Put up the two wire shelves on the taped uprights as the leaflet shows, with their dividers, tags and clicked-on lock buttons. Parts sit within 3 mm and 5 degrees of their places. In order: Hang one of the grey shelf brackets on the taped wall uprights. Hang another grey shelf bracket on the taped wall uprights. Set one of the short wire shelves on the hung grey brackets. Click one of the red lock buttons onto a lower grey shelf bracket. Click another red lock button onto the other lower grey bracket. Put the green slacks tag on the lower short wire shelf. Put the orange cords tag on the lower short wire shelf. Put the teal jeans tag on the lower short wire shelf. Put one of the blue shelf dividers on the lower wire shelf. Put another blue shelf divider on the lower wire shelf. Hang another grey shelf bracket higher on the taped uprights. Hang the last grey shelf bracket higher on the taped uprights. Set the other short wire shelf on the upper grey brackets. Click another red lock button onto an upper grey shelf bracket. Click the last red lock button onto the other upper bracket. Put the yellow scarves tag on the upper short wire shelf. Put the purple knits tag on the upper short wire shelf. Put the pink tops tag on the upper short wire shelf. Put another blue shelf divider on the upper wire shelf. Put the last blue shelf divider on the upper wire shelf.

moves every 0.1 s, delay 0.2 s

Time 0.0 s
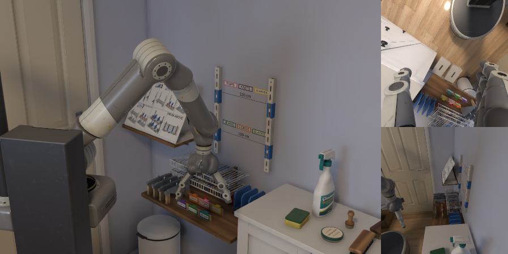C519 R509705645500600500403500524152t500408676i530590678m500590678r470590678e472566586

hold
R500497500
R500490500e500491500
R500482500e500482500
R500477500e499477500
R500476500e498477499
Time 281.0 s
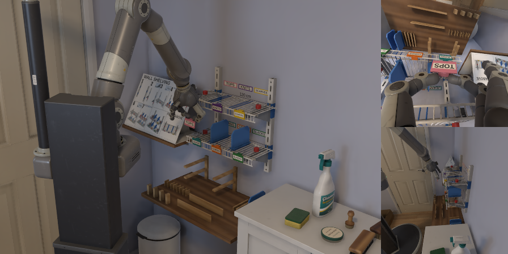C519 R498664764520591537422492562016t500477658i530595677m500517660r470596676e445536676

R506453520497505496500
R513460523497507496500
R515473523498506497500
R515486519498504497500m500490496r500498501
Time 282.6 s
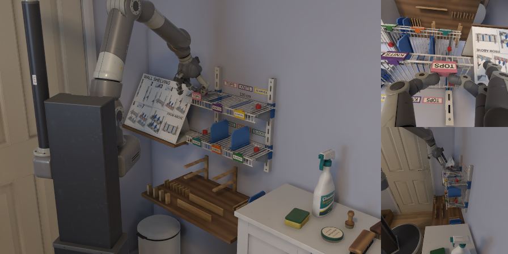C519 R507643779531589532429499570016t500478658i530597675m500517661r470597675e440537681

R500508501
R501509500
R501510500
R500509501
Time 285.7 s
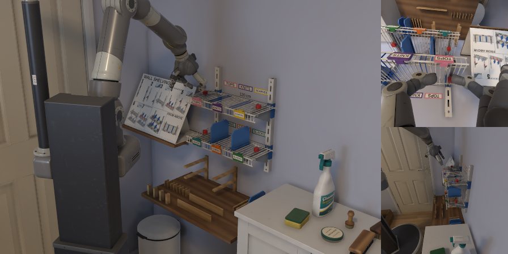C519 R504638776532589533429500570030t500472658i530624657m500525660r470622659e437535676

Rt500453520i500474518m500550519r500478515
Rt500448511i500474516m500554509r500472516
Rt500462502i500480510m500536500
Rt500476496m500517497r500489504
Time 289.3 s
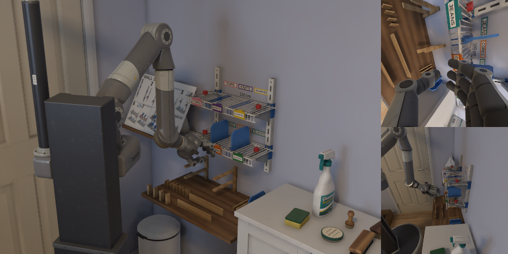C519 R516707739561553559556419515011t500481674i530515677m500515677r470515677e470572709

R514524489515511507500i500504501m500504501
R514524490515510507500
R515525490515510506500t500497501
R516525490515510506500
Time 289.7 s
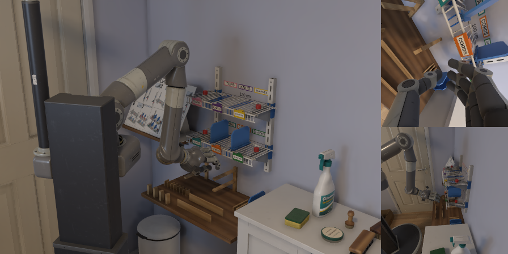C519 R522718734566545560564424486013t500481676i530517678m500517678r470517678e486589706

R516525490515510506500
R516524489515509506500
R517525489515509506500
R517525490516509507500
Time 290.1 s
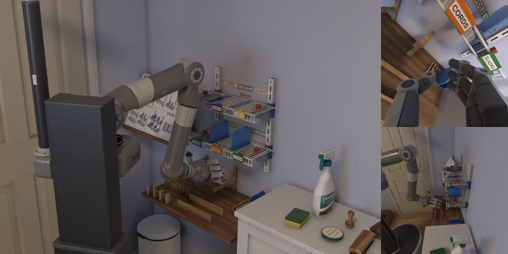C519 R530730729572537558566438457015t500480676i530518678m500518678r470518678e499606698

R516525489516509507500
R516525489516508507500
R517525489515508506500
R517524489515508506500e510535478
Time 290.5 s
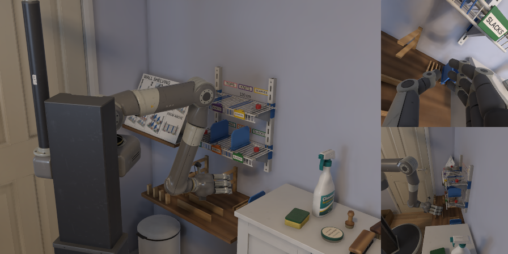C519 R536740724576531557564456437015t500480676i530518678m500518678r470518678e508623687

R517525489516509507500
R517525490516508507500
R518525490516508507500
R519525491515508506500
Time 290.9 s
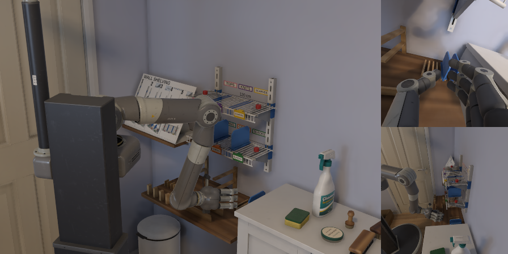C519 R545752719582524553557482420015t500480676i530518678m500518678r470518678e512638676

R520522497512506505500
R519518504509504504500
R517512509
R513508510501501501500
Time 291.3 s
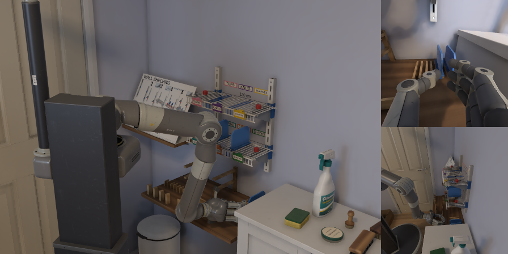C519 R554761719584520549550500414015t500480676i530518678m500518678r470518678e512650670

R506503507
R501501503
R500499500
hold
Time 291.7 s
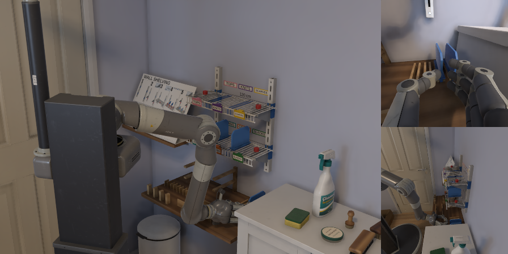C519 R557762721585521549550501413015t500480676i530518678m500518678r470518678e511651672

hold
R500500500
R502500502e498499506
R507499507499500499500
R510499510
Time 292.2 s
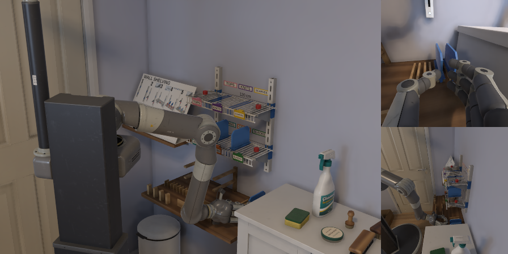C519 R557762721585521549550501413015t500480676i530518678m500518678r470518678e510651673

R511499511
R510499510
R510500510
R507500508
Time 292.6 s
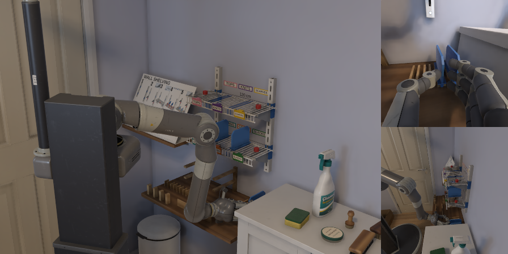C519 R561762725585520549550500413015t500480676i530518678m500518678r470518678e509650676

hold
hold
hold
hold
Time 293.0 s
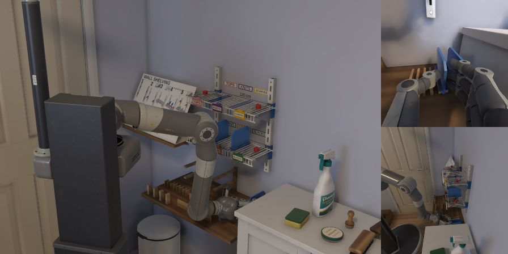C519 R564762728585520549550500413015t500480676i530518678m500518678r470518678e509650677

Rt500505500i500496500m500495500r500495500
hold
Rt500505500i500495500m500495500r500495500
Rt500505500i500495500m500495500r500495500
Rt500502500i500495500m500495500r500495500
Rt500500499i500495500m500499500r500500499
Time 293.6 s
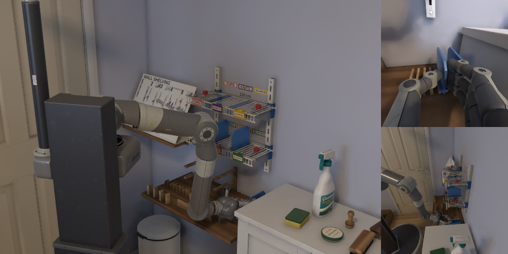C519 R564762728585520549550500413005t500485676i530513678m500512678r470513678e509650677

Rt500502499i500498500m500499499r500499499
Rt500513495i500496498m500494498r500494498
Rt500523490i500492496m500489496r500488496
Rt500529485i500487494m500485494r500484494
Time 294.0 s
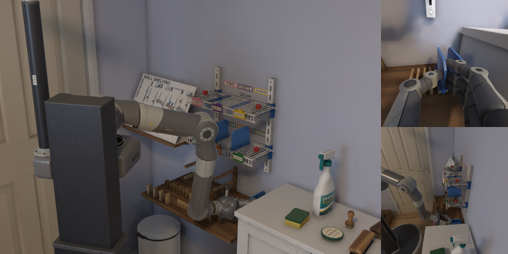C519 R564762728585520549550499413003t500485676i530510678m500511678r470512678e509650677

R497499497i500486493m500485493
R493497492
R488492487r500485493
R484487484
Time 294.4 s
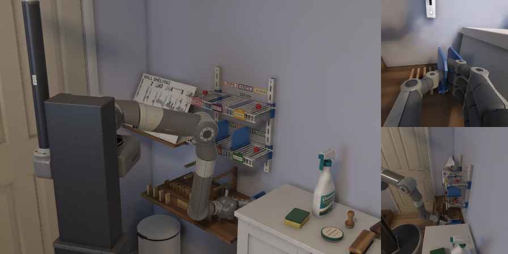C519 R562761726585521549550499414000t500487676i530510678m500510678r470511678e509650676

R481480482499500501500
R479471482496500505500
R480463485494499508500
R482460488492499511500
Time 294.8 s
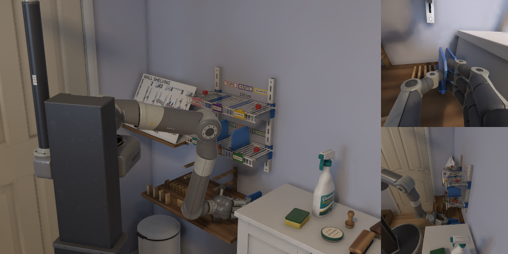C519 R554753719584525548550499413000t500487676i530510678m500510678r470510678e514639672

R483460491491500512500
R483460492491500512500
R483461492491500512500
R483462492491500511500
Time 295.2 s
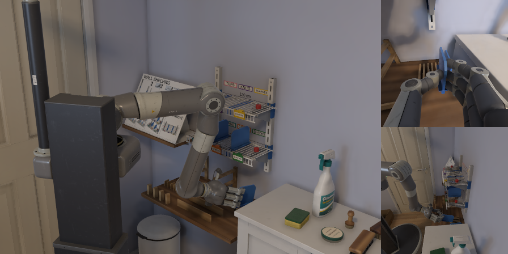C519 R546738715578543545551498414000t500487676i530510678m500510678r470510678e513608673

R483462493491500511500
R483461493491501511500
R482460494492501511500
R482460494492500511500
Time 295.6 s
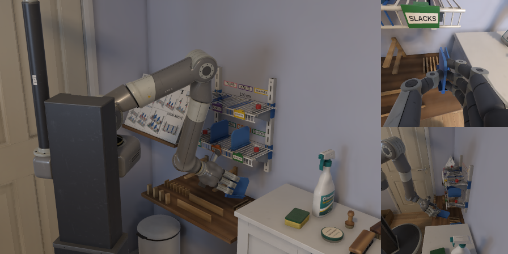C519 R539722711569561538552495414000t500487676i530510678m500510678r470510678e501578675

R483458495493500510500
R485457497494500509500
R488454500494500508500
R491450504496499507500
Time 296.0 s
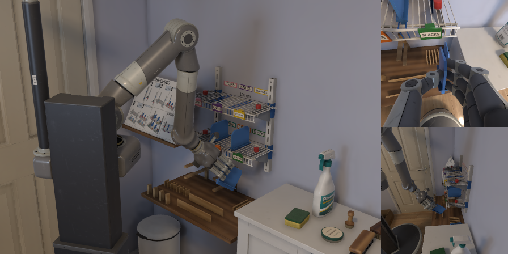C519 R531705708559575530552494415000t500487676i530510678m500510678r470510678e481553670

R493446508498499506500
R495445509500498504500
R495445511502498502500
R494446509503498501500
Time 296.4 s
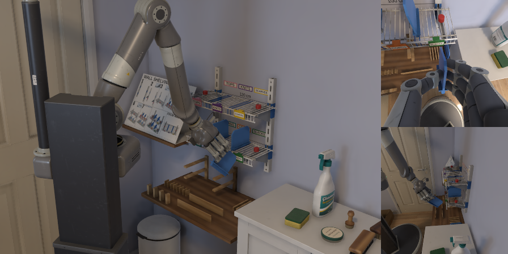C519 R527683709551581528553495415000t500487676i530510678m500510678r470510678e457536662

R493446508504497500500
R492445507505496499500
R491445507506497498500
R492446508507497496500
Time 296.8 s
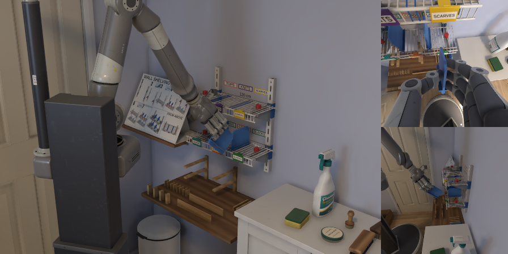C519 R523657713550580535557500418000t500487676i530510678m500510678r470510678e435529650

R494448511509497494500
R497450518511498492500
R499452525511498490500
R500460530511499489500
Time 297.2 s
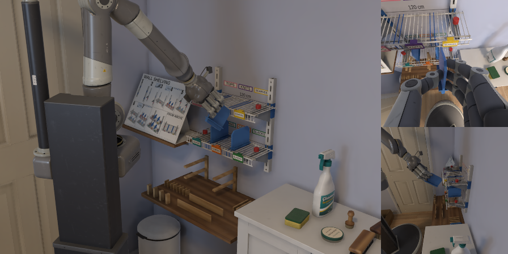C519 R521638717553572544560505420000t500487676i530510678m500510678r470510678e420527638

R499473536510501488500
R497486546509502486500i500485493r500486494
R494499551508503485500
R489508552508503485500
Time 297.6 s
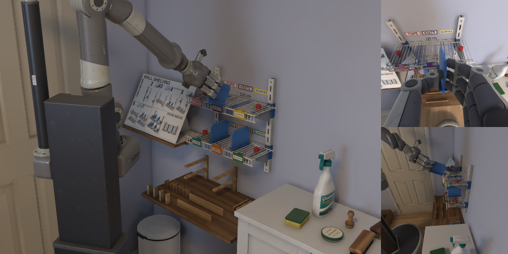C519 R521622731565554554561506421000t500487676i530510678m500510678r470510678e422527637

R486513550508503485500
R487516547507504485500
R490518543506504486500
R498516537504502490500
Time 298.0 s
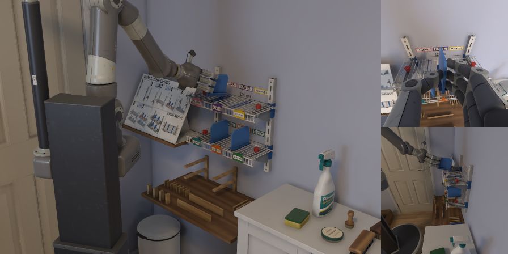C519 R518625753577533555558501418000t500487676i530510678m500510678r470510678e432530662

R506513528502501494500
R511508518e505512528
R511505512
R506502507
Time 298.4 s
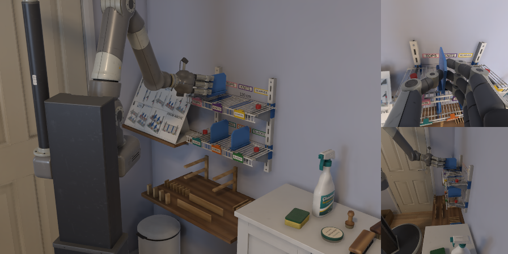C519 R519632768582520553554498416000t500487676i530510678m500510678r470510678e436537681

hold
hold
hold
R503504501501498500500
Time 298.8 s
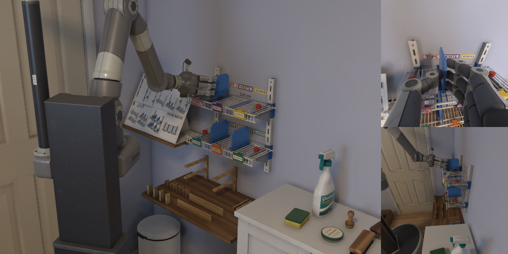C519 R521632770582520553555498416000t500487676i530510678m500510678r470510678e437538683

R505508502501497500500
R505510501500498500500
R502510500
R500510500500499499500
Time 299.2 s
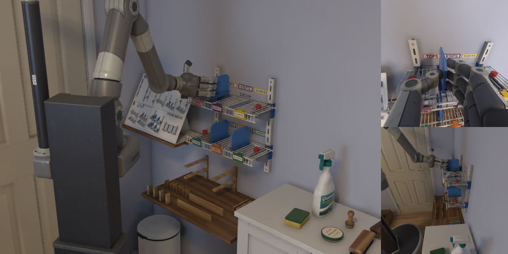C519 R522634771581520555557498418000t500487676i530510678m500510678r470510678e439539685

R499509501
R500506500500500500500
hold
hold
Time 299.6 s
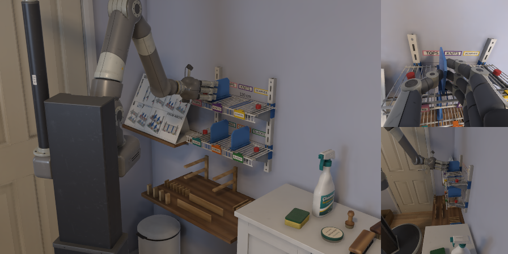C519 R522639771580520556558498418000t500487676i530510678m500510678r470510678e440541688

hold
hold
R500500500t500514494i500492497m500492497r500493498
Rt500499500i500499500m500499500r500499500
Rt500499500i500502500m500501500r500501500
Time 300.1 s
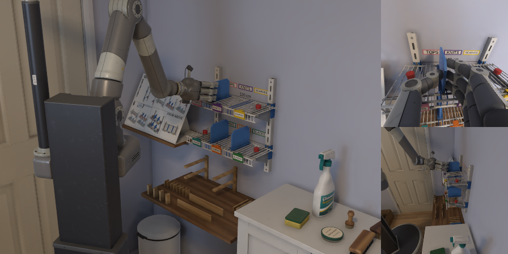C519 R522639771580520556558498418000t500487676i530510678m500510678r470510678e440541688

Rt500498500i500503500m500503500r500503500
Rt500498499i500504499m500504499r500504499
Rt500495500i500505500m500506500r500506500
Rt500496500i500505500
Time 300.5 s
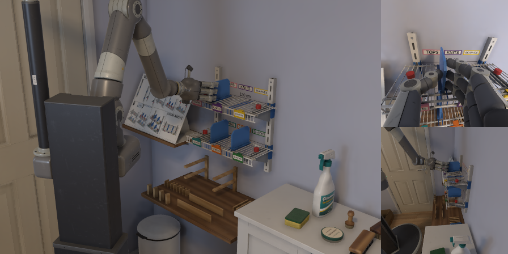C519 R522639771580520556558498418006t500484676i530513678m500513678r470513678e440541688

hold
hold
hold
hold
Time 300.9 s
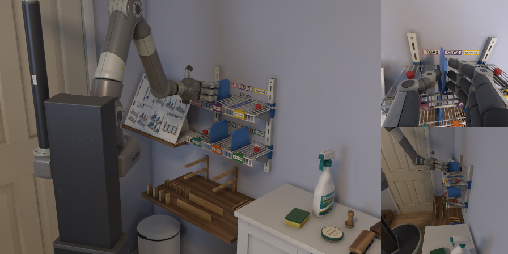C519 R522639771580520556558498418014t500480676i530518678m500518678r470518678e440541688

hold
R494499495
R488498488
R480499480
R476502474499502501500
R480514473497504502500
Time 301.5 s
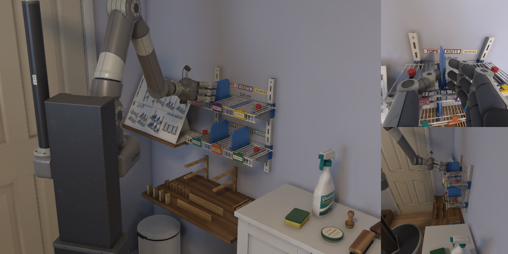C519 R517638766580520556558498418015t500480676i530518678m500518678r470518678e438539685

R486528474495505502500
R497540476494506503500
R506546478494506503500
R512547479495505503500
